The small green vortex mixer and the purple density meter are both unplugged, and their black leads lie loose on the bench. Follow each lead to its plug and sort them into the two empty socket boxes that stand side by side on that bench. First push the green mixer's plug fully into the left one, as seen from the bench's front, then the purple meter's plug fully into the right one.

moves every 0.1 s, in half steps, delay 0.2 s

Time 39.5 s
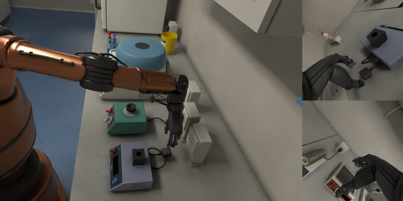C540 R392594268500600499516499401081t513490603i518589604m503590605r489590602e326516328 L533657380493600505478494597049t513491605i520430605m506430605r491466555e471583372

L501556496
L498544499
L500532500
L500516500
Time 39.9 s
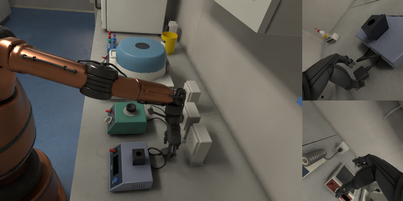C540 R392594268500600500516500401081t513490603i518589604m503590605r489590602e326516328 L534670378495600506477494597050t513492605i520430605m506429605r491466555e471591373

hold
hold
L500502500t500495500i500505500m500505500
L502502501
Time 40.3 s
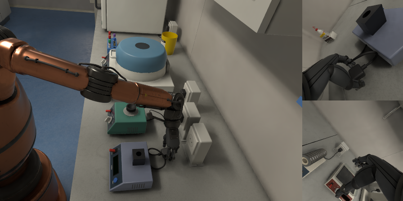C540 R392594268500600499516499401081t513490603i518589604m503590605r489590602e326516328 L534674378495600505477494597050t513492605i520430605m506429605r491466555e471594375

L502502501i500505500m500505500
Lt500496500i500505500m500505500
Lt500496500i500505500m500505500
Lt500496500i500505500m500504500
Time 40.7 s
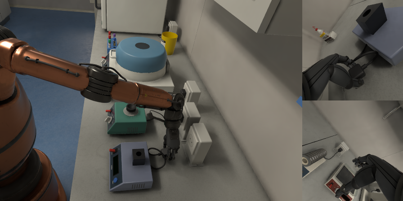C540 R392594268500600499516499401081t513490603i518589604m503590605r489590602e326516328 L535675378495600505477494597040t513487605i520435606m505435605r491466555e471595376

Lt500496500i500506500m500504500
Lt500501500i500503500m500499500
Lt501487497i499507498m500506498r500500499
Lt502474492i499513496m499512496r500500497
Lt503465487i498518494m499517494
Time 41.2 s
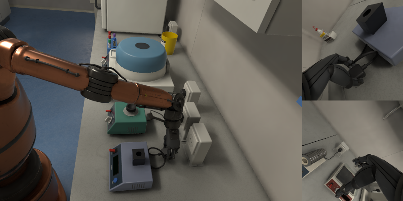C540 R392594268500600499516499401081t513490603i518589604m503590605r489590602e326516328 L535674378496600505477494597034t513486605i520439606m506438605r491466555e471595376

L500498500501500498500
L500488500502500492500r500500498e496492472
L500476500503502482500t503467487i499518495r500500498e495472453
L498462499505502470500r500500498e491450433
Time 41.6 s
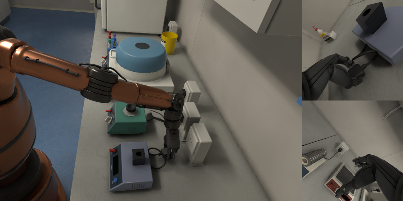C540 R392594268500600499516499401081t513490603i518589604m503590605r489590602e326516328 L535674378497600506477494597030t513482604i519440605m505440605r491466552e471595375

L498452501507502460500e486436427
L498452499508502452500r500499498e482438432
L500458500508502450500e480454440
L501472502510502451500e481472453
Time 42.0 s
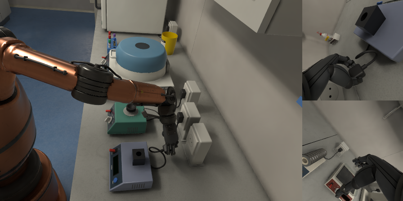C540 R392594268500600500516500401081t513490603i518589604m503590605r489590602e326516328 L535666378521597510477495597030t512482604i521440605m505439605r491466550e469586362

L503480503511504449500t504467487m499517494r500499498e483484464
L506488502509504448500e486500471
L510492503509502448500e488518476
Re498502501 L510496503508502450500e489532480
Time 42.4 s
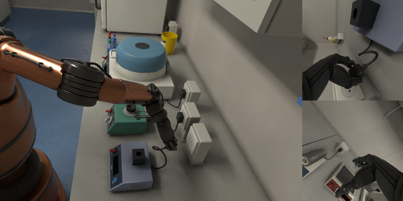C540 R392594268500600500516500401081t513490603i518589604m503590605r489590602e326516328 L537660378556581516477497597030t513482604i521440605m505440605r491465548e465578352

L510500503508504450500
L510500503508504452500
L510502503509502457500
L508500502506500466500
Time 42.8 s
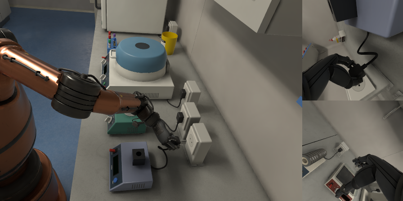C540 R392594268500600499516499401081t513490603i518589604m503590605r489590602e326516328 L540659379581555519479499598030t513482604i521440605m505440605r491464547e463584348

L506498502503500476500
L502500501502500486500
L500500500
hold
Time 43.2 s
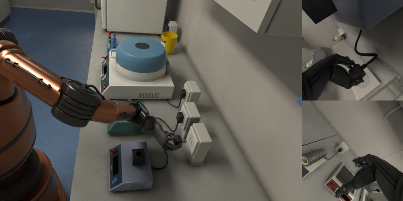C540 R392594268500600499516499401081t513490603i518589604m503590605r489590602e326516328 L542658379592535520479499598030t513482604i521440605m505440605r491464547e462591347

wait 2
L504498501499500498500
L508498502499502496500
L510500503499502496500
L510500503500502494500
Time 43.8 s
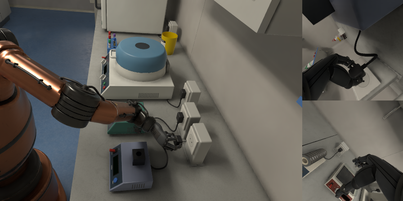C540 R392594268500600499516499401081t513490603i518589604m503590605r489590602e326516328 L542658379592533520479500598030t513482604i521440605m505440605r491464547e462592348

L508500502500500494500
L508498502500500494500
L508498502500502494500
L510498503498502493500
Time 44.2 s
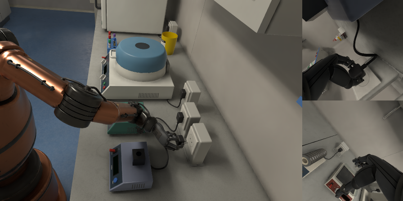C540 R392594268500600499516499401081t513490603i518589604m503590605r489590602e326516328 L544658380593530519480501598030t513482604i521440605m505440605r491464547e463594349

L510498501
L510498501499500496500
L508500502
L510500503
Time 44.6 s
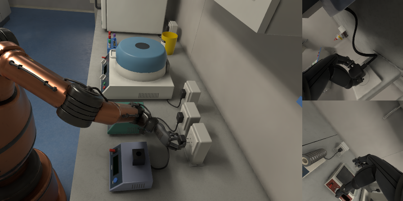C540 R392594268500600499516499401081t513490603i518589604m503590605r489590602e326516328 L546658380595526518481502598030t513482604i521440605m505440605r491464547e463595351

L512498503
L512498501
L512498503
L512500503
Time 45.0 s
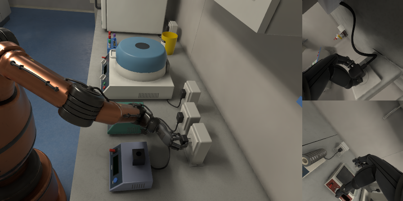C540 R392594268500600499516499401081t513490603i518589604m503590605r489590602e326516328 L548658380595525518481502598030t513482604i521440605m505440605r491464547e464596353

L513500504
L516498503
L520498504
L517500505
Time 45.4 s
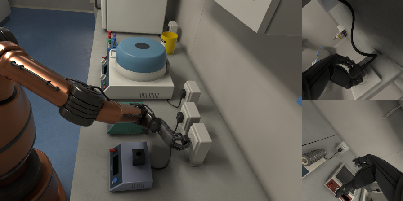C540 R391594268500600500516499401081t513490603i518589604m503590605r489590602e326516328 L550658380595525518481502598030t513482604i521440605m505440605r491464547e464597354

L517498505
L522500504
L526500505
L527500506
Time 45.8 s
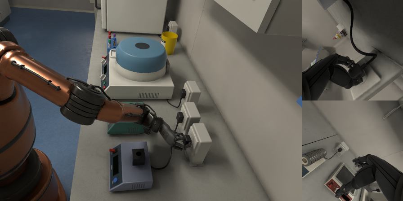C540 R391594268500600500516499401081t513490603i518589604m503590605r489590602e326516328 L552658381595525518481502598030t513482604i521440605m505440605r491464547e464597355

L529500507
R504500501 L529500507
L532500505
R506500500 L504502501500500500500
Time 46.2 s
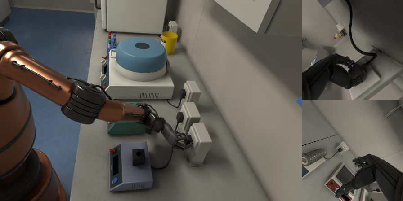C540 R391594268500600500516499401081t513490603i518589604m503590605r489590602e326516328 L553658381595525518481502598030t513483604i521441605m505440604r491464547e465597356

hold
hold
hold
R501498502 L508500502
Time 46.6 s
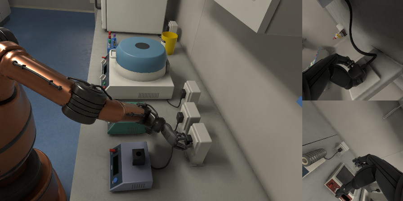C540 R392594268500600500516500401081t513490603i518589604m503590605r489590602e326516328 L553658381595526518481502598030t512483604i521441605m505441604r491464547e465597356

hold
R502500501 L505500504499498498500
L499498502
L496498501
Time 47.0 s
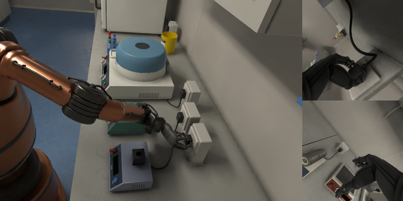C540 R392594268500600499516499401081t513490603i518589604m503590605r489590602e326516328 L553658381595526518481502598030t512483604i521441605m505441604r491464547e465597356

L496498501500500500500
hold
hold
Lt502475493i498512497m500512496
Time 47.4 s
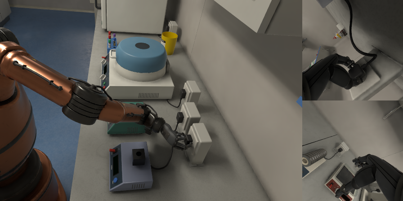C540 R392594268500600500516500401081t513490603i518589604m503590605r489590602e326516328 L553658381595525518481502598030t512483604i521441605m505440605r491464547e465597355

Lt500493499i499504499m500504499
Lt500501500i500499500m500499500
Lt500503500i500497500m500497500
Lt500505500i500495500m500495500
Lt500508500i500491500m500491500r500501504
Lt500505500i500493500
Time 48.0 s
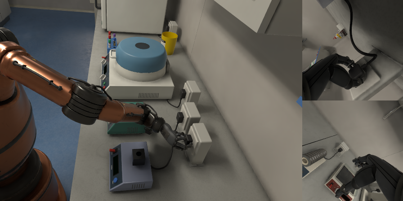C540 R392594268500600500516500401081t513490603i518589604m503590605r489590602e326516328 L553658381595525518481502598035t512485604i521439605m505438605r491464547e465597355

Lt500502500i500496500m500497500r500501505
L496498499t500499500i499500500r500501504
L484494499r500501504
L470486497
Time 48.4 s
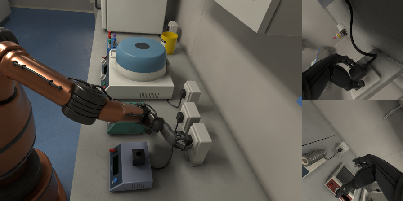C540 R392594268500600499516499401081t513490603i518589604m503590605r489590602e326516328 L552658381595525518481503598048t512491604i521431605m505430605r491465551e465597355

L454472493
L442456491
L446438493
L456424495
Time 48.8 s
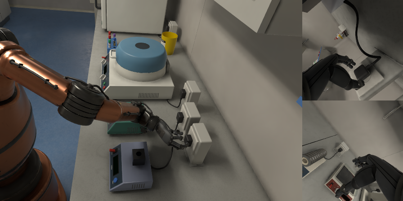C540 R392594268500600499516499401081t513490603i518589604m503590605r489590602e326516328 L546655380595525518481503598047t512490604i520431605m505431605r492466555e463593351

L468422497
L476428497
L484446497
L490464499
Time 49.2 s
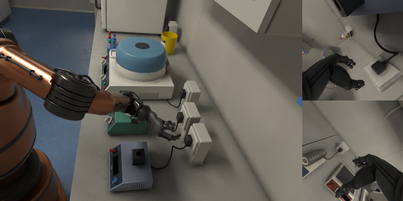C540 R392594268500600499516499401081t513490603i518589604m503590605r489590602e326516328 L536640379595525518481502598047t512490604i520431605m505431605r492466555e460580343

L496482501
hold
hold
hold
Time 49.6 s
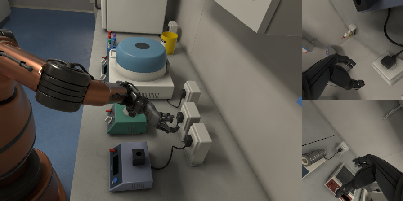C540 R392594268500600499516499401081t513490603i518589604m503590605r489590602e326516328 L534632378595525518481503598047t512490604i520431605m505431605r492466555e459573341

hold
hold
hold
hold
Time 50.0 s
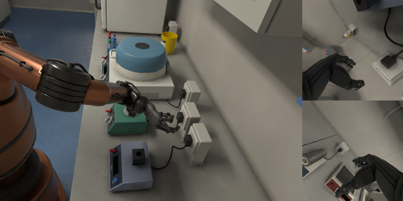C540 R392594268500600499516499401081t513490603i518589604m503590605r489590602e326516328 L534632378595525518481503598047t512490604i520431605m505431605r492466555e459574341

hold
hold
hold
hold
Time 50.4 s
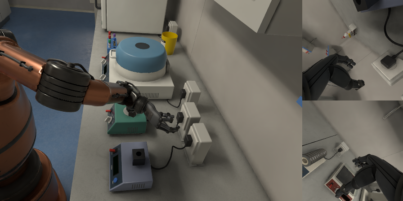C540 R392594268500600499516499401081t513490603i518589604m503590605r489590602e326516328 L534632378595525518481503598047t512490604i520431605m505431605r492466555e459574341

done
